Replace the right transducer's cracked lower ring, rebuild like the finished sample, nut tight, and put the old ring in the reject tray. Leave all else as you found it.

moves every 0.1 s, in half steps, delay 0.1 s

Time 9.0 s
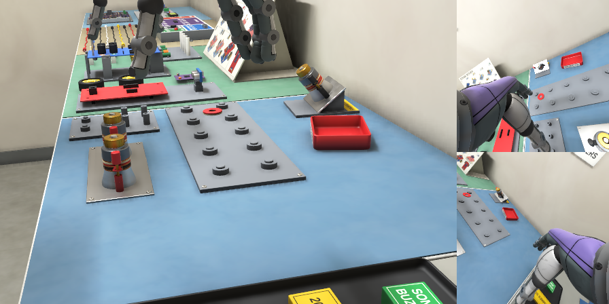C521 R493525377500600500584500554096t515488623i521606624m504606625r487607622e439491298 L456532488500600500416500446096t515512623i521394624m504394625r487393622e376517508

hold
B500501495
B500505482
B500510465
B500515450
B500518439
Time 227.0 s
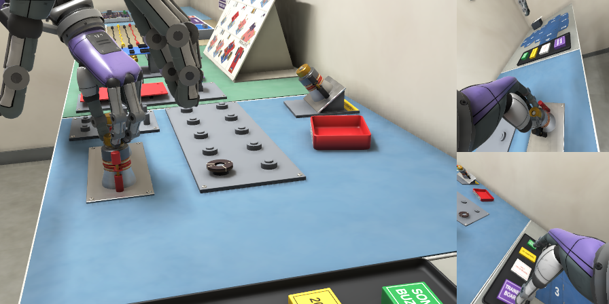C521 R478524344500600500597500523096t515488623i521606624m504606625r487607622e400490288 L459560430501600501429500570018t516471624i524438625m506437625r490457556e404511511

L504500502499594502500
L504500502499598502500
L504500500499602502500
L504500500499604502500
L503500499501606503500t499476491e568510431
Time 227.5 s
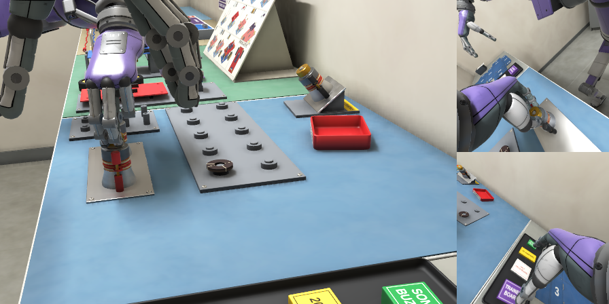C521 R478525344500600500597500523096t515488623i521606624m504606625r487607622e400490288 L459560430501600501511499599018t517470624i524437625m506436625r490457556e413523506

L503500497501606503500
L503500497501604503500e561492419
L503500499501606503500
L502500496501606503500e544464417
L502500496502604501500e530436424
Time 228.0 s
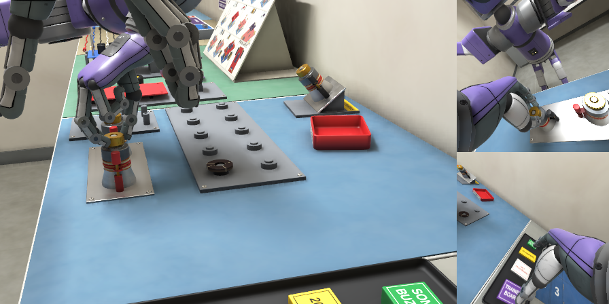C521 R478525344500600500597500523096t515488623i521606624m504606625r487607622e400490288 L459560430501600499589500546018t516469624i524436626m506436625r490457556e429524488

L502500496502606501500t499477491i498514495e516422426
L502500496504606502500e508418425
L501500498504594502500e501428437
L499498497502578501500e495444455
L499498497502552501500
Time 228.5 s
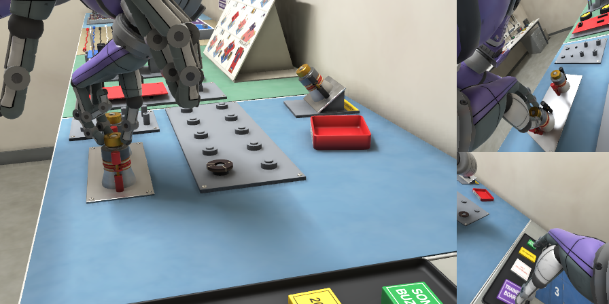C521 R478524344500600500597500523096t515488623i521606624m504606625r487607622e400490288 L459560430500600500590500457018t514470624i524437625m506436625r490457556e433506470

L499498497500524500500
Lt501479493i498511497
Lt500483494i498510497m501509497
Lt500484495i498509497m501508497
L500500500500496500500t500491497i499505498m500505498
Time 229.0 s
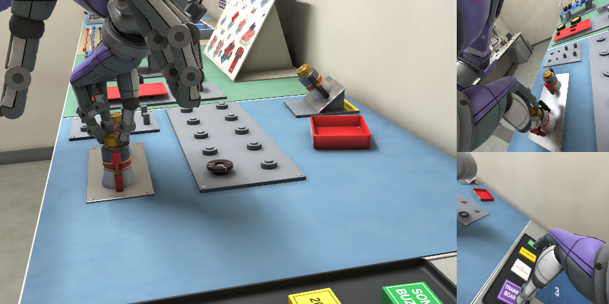C521 R478525344500600500597500523096t515488623i521606624m504606625r487607622e400490288 L459560430500600500582500443019t514470624i524437625m506435625r490457556e432503467

L501500498500488500500t500499500i500501500m499501500e500494496
L501500498500474500500t500501500i500499500m499500500
L501500498500454500500i500498500m499499500
L500500500500432500500t500502500i500498500m500499500e494506524
L500500500500414500500t500502500i500498500m500498500
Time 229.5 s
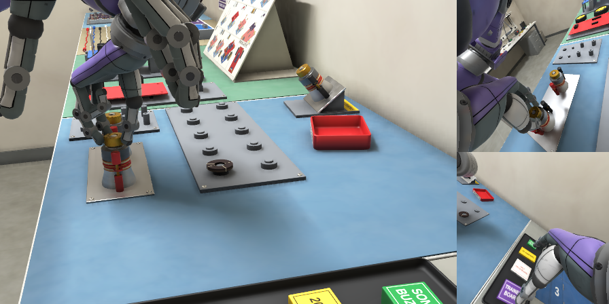C521 R478525344500600500597500523096t515488623i521606624m504606625r487607622e400490288 L459560430500600500594500466023t514472624i525434626m506433626r490457556e432503468

L500498500500400500500t500503500i500497500m500496499e481498549
L500500500500396500500m500498500e478506562
L499500502500396500500i500499500e471526583
L499500502498398499500t501501500i499499500m500501500r500502504e463536593
L499500502498396499500r500501505e454534591
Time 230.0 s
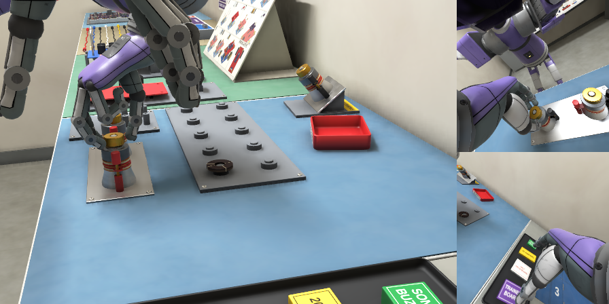C521 R478525344500600500597500523096t515488623i521606624m504606625r487607622e400490288 L460560430500600501584499555029t514475624i525431626m506430626r490457556e427505482

L499500502500396500500r500501505
L500500500500396500500m501500500r500501506
L500498500499396497500r500501505
L497500501499396497500
L497500501498398499500
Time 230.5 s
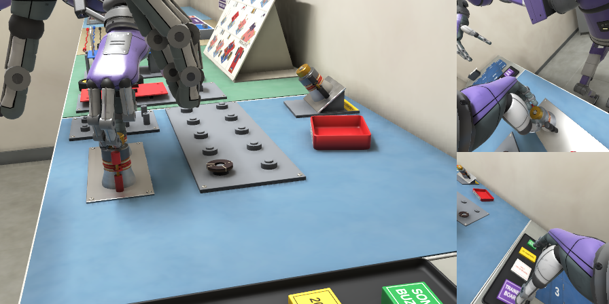C521 R478525344500600500597500523096t515488623i521606624m504606625r487607622e400490288 L460560430500600501501499600029t515475624i524431626m507431625r490460565e412507503

L498500499498406499500r500500501
L501498498499418497500
L500498500500426500500e472440484
L498500499500426500500e485458485
L498502499500426500500e502486490
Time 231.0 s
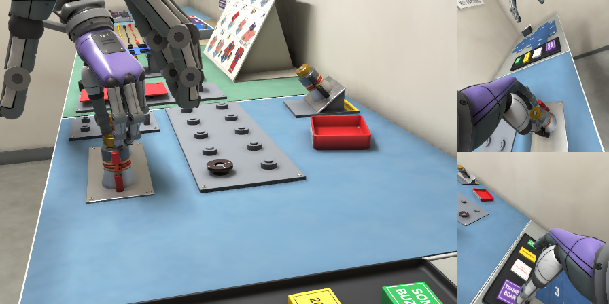C521 R478525344500600500597500523096t515488623i521606624m504606625r487607622e400490288 L459560430500600501429499570029t515475624i524431626m507431625r490460566e399493505

L501500498500426500500e521508492
L503500499500418500500e539520486
L502500501498404499500e559532473
L502498501499394497500e578544459
L503498499501396498500e582534440
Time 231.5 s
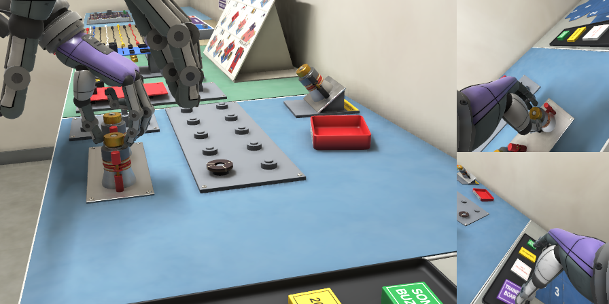C521 R478525344500600500597500523096t515488623i521606624m504606625r487607622e400490288 L459560430500600500400500499029t515475624i524431626m507431625r490460566e407496501

L501500498500396500500
L499502497502396501500e556480409
L498502499501396503500
L500500500501396503500e535484417
L500502500502394501500e524476419
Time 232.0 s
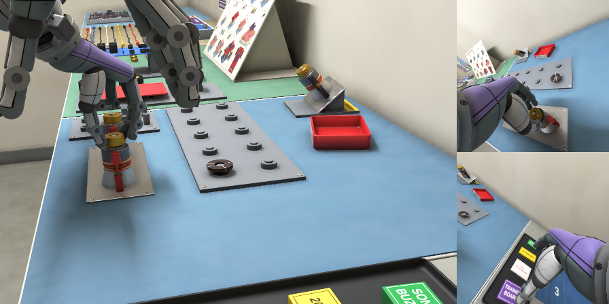C521 R478525344500600500597500523096t515488623i521606624m504606625r487607622e400490288 L459560430500600499444500417030t515476624i524431626m507431625r490460566e424497482

L500500500502394501500e518484432
L498500499500406500500e511488448
L500500500500428500500e504486460
L500500500500454500500
hold
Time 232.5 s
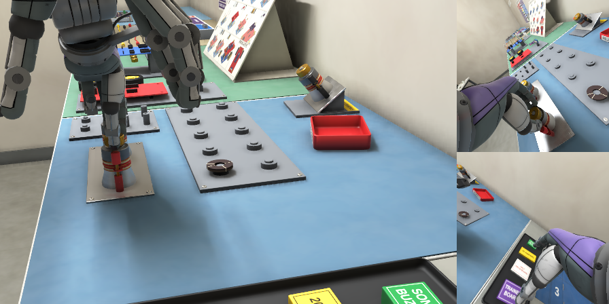C521 R478525344500600500597500523096t515488623i521606624m504606625r487607622e400490288 L459560430500600500522500402030t515476624i524431626m507431625r490460566e428493466

L500500500500496500500
hold
Li500501500
L500500500500502500500t500495500i500507500m500506500
Lt500489500i500512500m500511500
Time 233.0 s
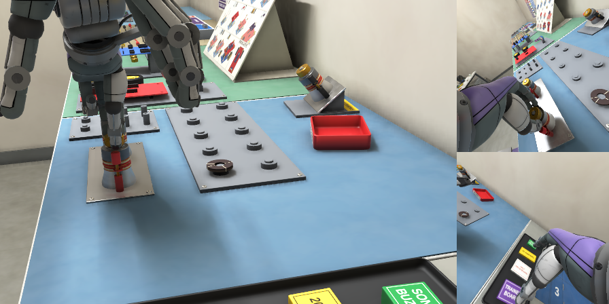C521 R478525344500600500597500523096t515488623i521606624m504606625r487607622e400490288 L459560430500600500526500404029t515476624i524431626m507431625r490460566e428493465

Li500506500m500505500
L500500500500502500500t501500500i499502499m499502499
L501502498500506500500t501490496i498506497m499506496r500500498
L500502500500512500500t502480493i498511496m499511495r500500497
L500500500500528500500t502475491i498513495m500513494r500500497
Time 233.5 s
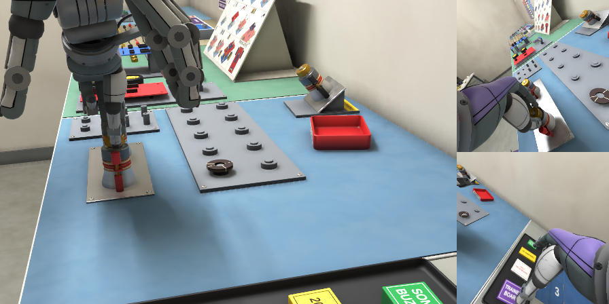C521 R478525344500600500597500523096t515488623i521606624m504606625r487607622e400490288 L459560430500600500523500403020t515471624i524437625m506435625r490460565e428493465

L500498500500548500500m500512495r500500497
L500500500500570500500i498513496m500513495r500500497e484486528
L500500500500590500500r500500497
L500500500500602500500i498512496r500500497
L500500500500606500500
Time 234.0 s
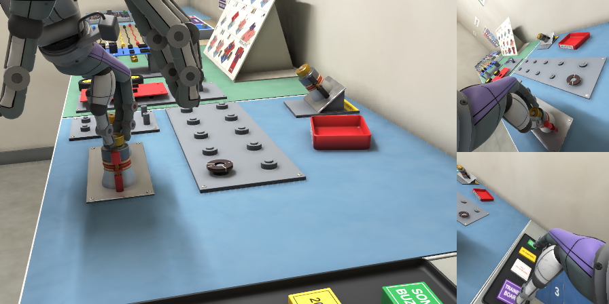C521 R478525344500600500597500523096t515488623i521606624m504606625r487607622e400490288 L459560430500600500463500407018t516471624i524438625m507436625r490459560e425491471

L500500500500604500500t501475491m499512495r500499497e470530590
L500500500500604500500e471560603
L499500502499604502500
L501500503499604502500r500499499
L501500503500604500500e441546581
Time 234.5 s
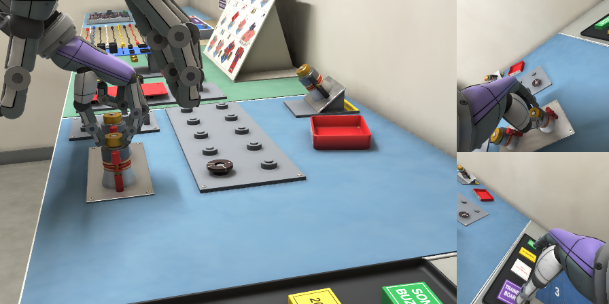C521 R478525344500600500597500523096t515488623i521606624m504606625r487607622e400490288 L459560430499600500402500478018t516471624i524438625m506437625r490458557e416500495

L501500503498606499500
L501500503497598501500
L503500503499594502500e468530534
L504500502500592500500t499475491r500499500
L504500502498592499500e508548506
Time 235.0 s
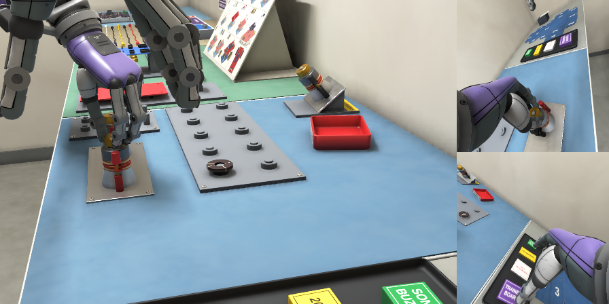C521 R478525344500600500597500523096t515488623i521606624m504606625r487607622e400490288 L459560430500600501424499565018t517471624i524438625m506437625r490458556e404511510

L506500502497592501500
L506500502498596504500
L504500502501602503500
L504500500499604502500
L504500500499608502500t497476491
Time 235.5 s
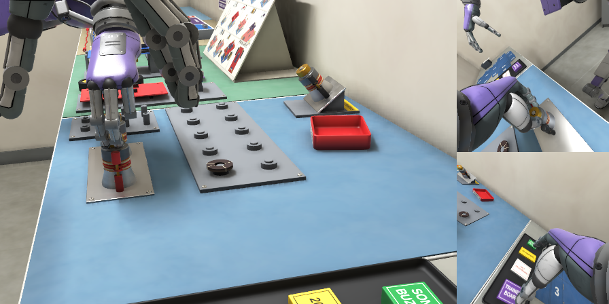C521 R478525344500600500597500523096t515488623i521606624m504606625r487607622e400490288 L459560430501600501503499600018t517471624i524438625m506436625r490457556e411522508

L504500500499606502500e569506425
L505500498501604503500e562488420
L505500498501604503500
L503500497502606501500e551482415
L504500495502604501500e536448420
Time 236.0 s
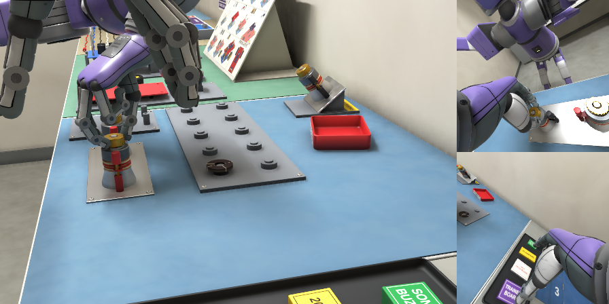C521 R478525344500600500597500523096t515488623i521606624m504606625r487607622e400490288 L459560430501600499585500553018t515470624i524437625m506436625r490457556e428525489

Re502500501 L502500494502606501500e525426421
L502500496502604501500e511418429
L502500496502600501500e502420434
L500498496502584501500e499438447
L500498496502564501500e496458464
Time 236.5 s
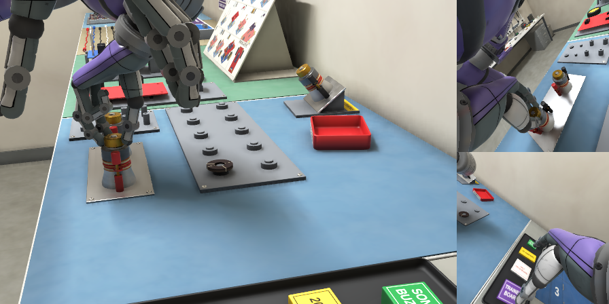C521 R478525344500600500597500523096t515488623i521606624m504606625r487607622e400490288 L459560430500600499593499462018t514470624i524438625m506435625r490457556e433507471

L500498496502536501500
hold
hold
hold
L499498497500492500500t500488497i499506499m500507498
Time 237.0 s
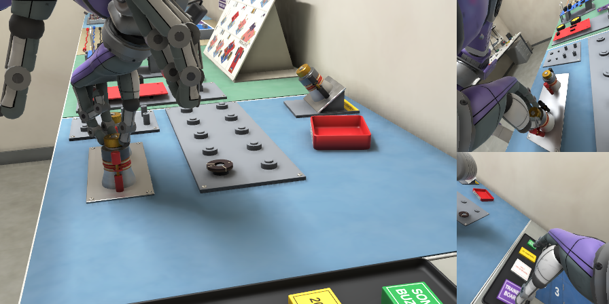C521 R478525344500600500597500523096t515488623i521606624m504606625r487607622e400490288 L460560430500600500582500443018t514470624i524438625m506435625r490457556e432502467

L499498497500480500500t501500500i500501500m500501500
L499498497500460500500t500501500i500499500m500499500
L499500497500442500500t500501500i500499500m500499500e499504513
L501500498500420500500t500501499i500498499m500498499
L500500500500404500500t500502499i499498499m500498499e487500540
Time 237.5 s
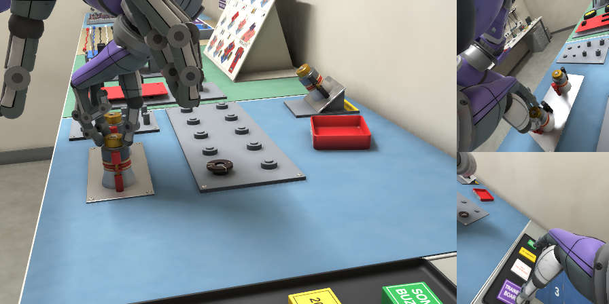C521 R478525344500600500597500523096t515488623i521606624m504606625r487607622e400490288 L459560430500600500597500474023t514472624i525435626m506433626r490457556e432503469

L500500500500396500500t500503500i499497500m500497500
L500498500500396500500i499498500m500498500e471510573
L500500500497396501500e468540591
L500500500497396501500
L499500502500394500500t501500500i500499500r500502504e447526588
